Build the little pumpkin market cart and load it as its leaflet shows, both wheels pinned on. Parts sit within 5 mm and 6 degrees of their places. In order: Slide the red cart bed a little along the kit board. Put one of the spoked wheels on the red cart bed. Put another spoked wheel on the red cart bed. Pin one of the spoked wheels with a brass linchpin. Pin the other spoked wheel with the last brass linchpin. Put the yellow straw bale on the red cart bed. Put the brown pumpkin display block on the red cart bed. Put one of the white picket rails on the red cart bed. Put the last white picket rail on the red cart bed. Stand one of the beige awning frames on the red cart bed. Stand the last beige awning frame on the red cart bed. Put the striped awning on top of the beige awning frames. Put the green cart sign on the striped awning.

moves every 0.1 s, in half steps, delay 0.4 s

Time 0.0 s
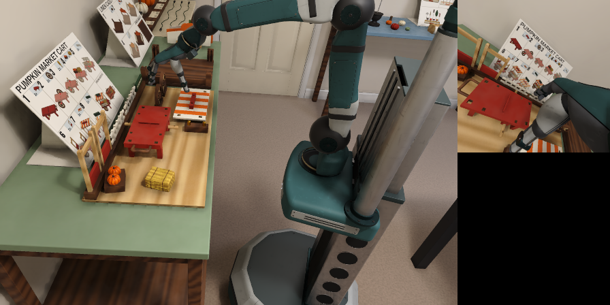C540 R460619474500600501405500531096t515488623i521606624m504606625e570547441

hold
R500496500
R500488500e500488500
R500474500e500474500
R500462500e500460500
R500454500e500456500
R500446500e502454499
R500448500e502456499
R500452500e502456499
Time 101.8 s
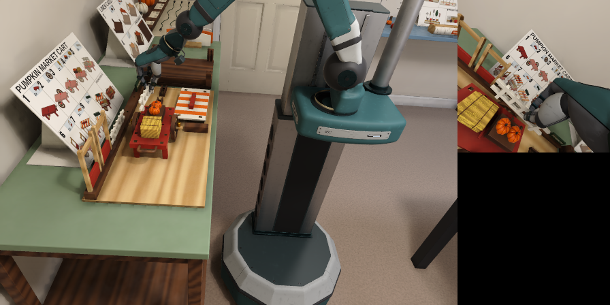C540 R447624477492599508401492508000t516539624i516555625m506545563e543516463

R504542499
R502516499
R502502499
hold
hold
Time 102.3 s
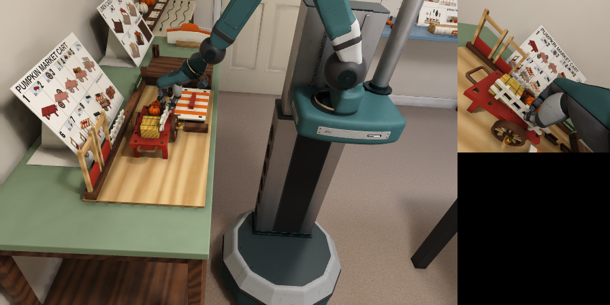C540 R459638473490599507401490509000t516539624i516555625m506545563e543515463

hold
hold
R499486498505492493500
R498476494509484489500
R498488494509484489500t500511496
R499510496506490492500
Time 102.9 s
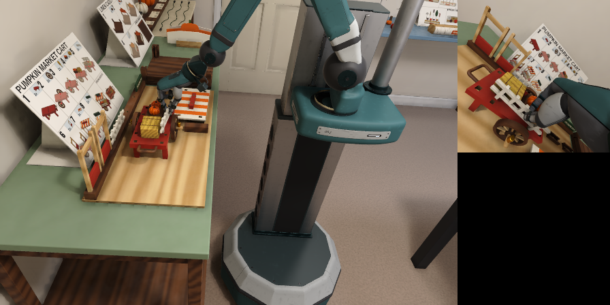C540 R459639473491599507401490509000t516539624i516555625m506545563e542516463

R499516498
R497506500502498499500
R500500500
hold
R500502500
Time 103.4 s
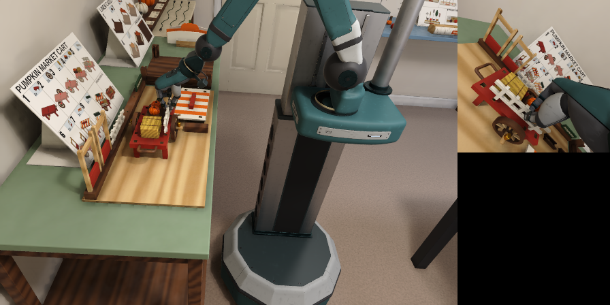C540 R459638472497599512400497499000t515539624i516555625m506545563e542516462

hold
hold
hold
R500502500497504503500
R501506502495506504500
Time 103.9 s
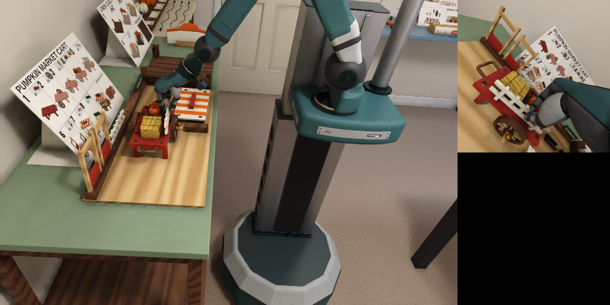C540 R459639472497599513400497498000t515539624i516555625m506545563e542516462

R501508502495506504500
R500508503497504503500
R500510500
R500514500
R500518500
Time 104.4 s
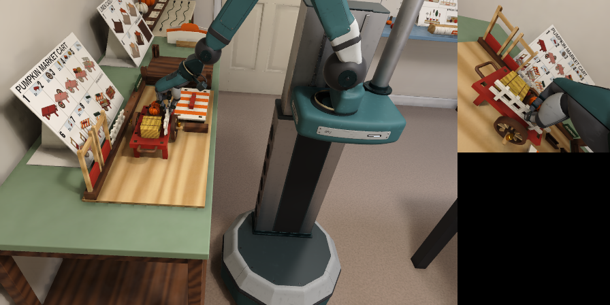C540 R459640472496599511400496501000t515539624i516555625m506545563e541516463

R500520500
R500514500
R500506500
hold
hold
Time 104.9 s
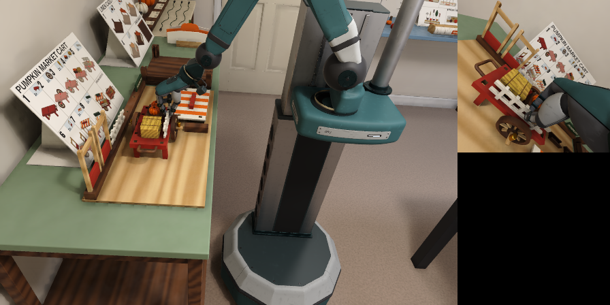C540 R459643473495599510400495503000t515539624i516555625m506545563e539518463

R500502500
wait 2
Rt501505498i501495498
R502502499t500499500i500499500
Rt500498500i500502500
Rt500496500i499504500
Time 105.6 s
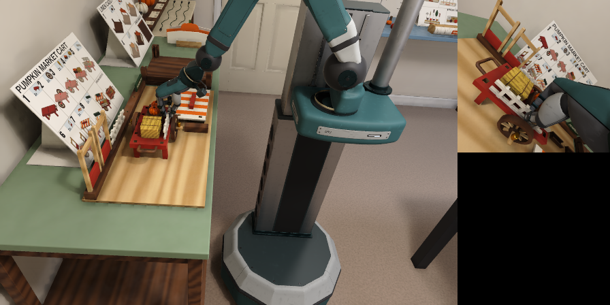C540 R459644473495599510400495503000t515540624i516555625m506545563e537519463

hold
hold
Rt500498500m500500502
Rt500498500i500501500m500499507
R501500502m500499505
Rm500499507
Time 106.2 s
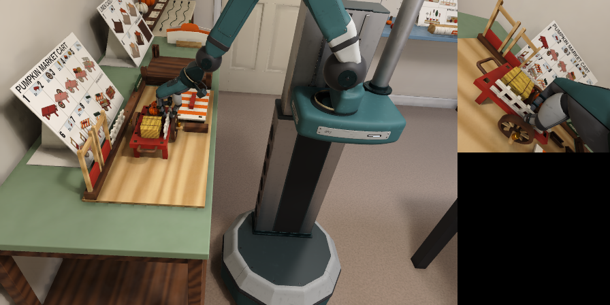C540 R459645472495599510400495503002t515536624i516559625m507545563e537519463

R503494500m500500505
R502482499m500500505
R496466498
R483450496
R455450491496500498500
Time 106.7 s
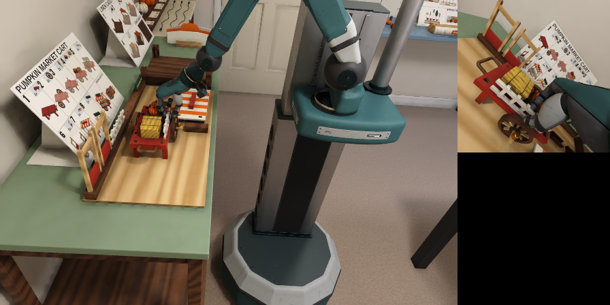C540 R460645473495599510400495503004t515533624i516561625m507543570e537519463

R417466485495500497500
R391488479495500497500
R380500475495500497500
R378504473495500497500
R378506473495500497500
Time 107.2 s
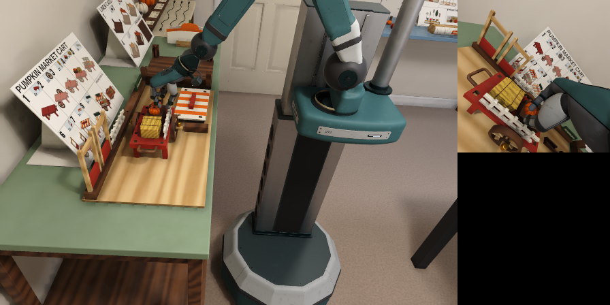C540 R454635471496600509400495503004t515533624i516561625m507544574e542516462

R395518477496500498500
R423534482497502500500
R455536489
R479520494498500501500
hold
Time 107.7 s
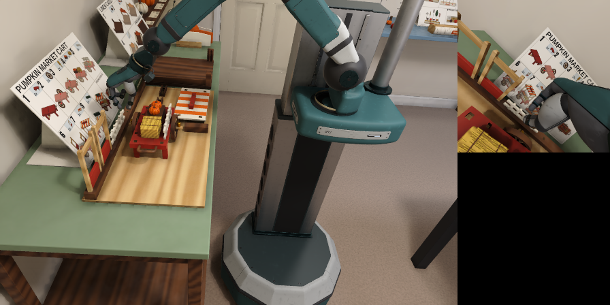C540 R423635465500600504400500503004t515533624i516561625m507544574e525529461

hold
R502500499
B496500500
B483500501
B468500503
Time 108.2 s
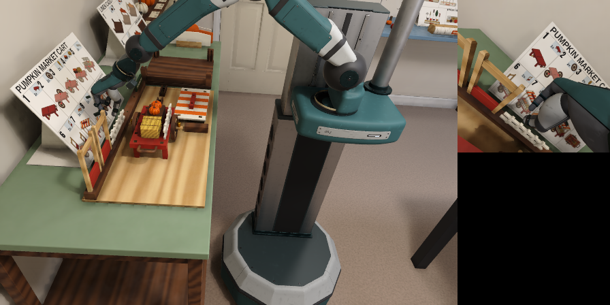C540 R415641463501600502400501503004t515533624i516561625m507544574e516538461

B459500505
B461500505
B473500503
hold
hold
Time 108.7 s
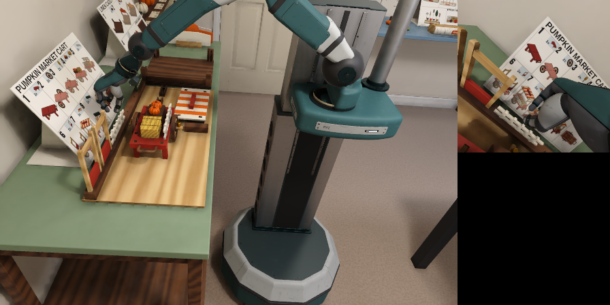C540 R415641471500600502400500503004t515533624i516561625m507544574e517538467

hold
hold
hold
hold
hold
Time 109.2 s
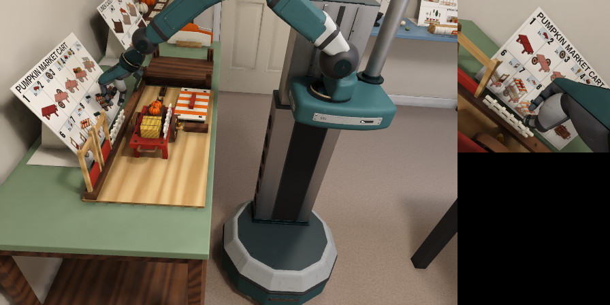C540 R415641478500600502400500502004t515533624i516561625m507544574e517538477

hold
R501530502t501498500i500502500
R500556500
R498548501t500498500
R498520501
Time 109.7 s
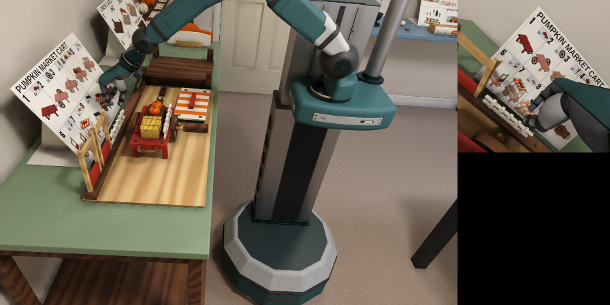C540 R415641479500600502400500502004t515533624i516561625m507544574e517538477

hold
hold
hold
R502520499
R502540499
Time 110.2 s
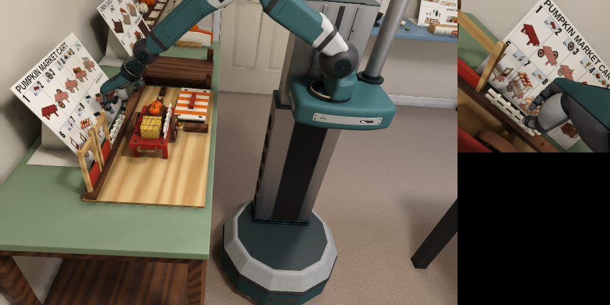C540 R415649479500600502400500502007t515531624i516562625m507544574e514542477

R500544497
R499532498
R502516499
hold
hold
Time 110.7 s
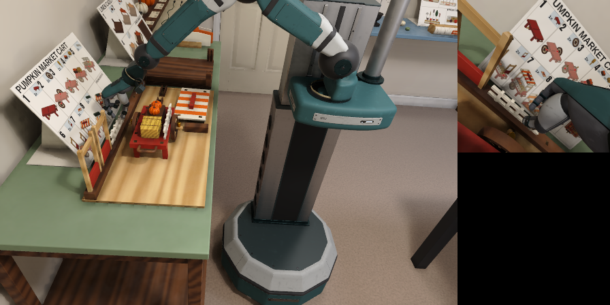C540 R416654479500600502400500502007t515531624i516562625m507544574e513545477

hold
Rt500504500i500495500
hold
Rt500504500i500495500
Rt500504500i501495500
Ri501495500
Rt500504500i501495500
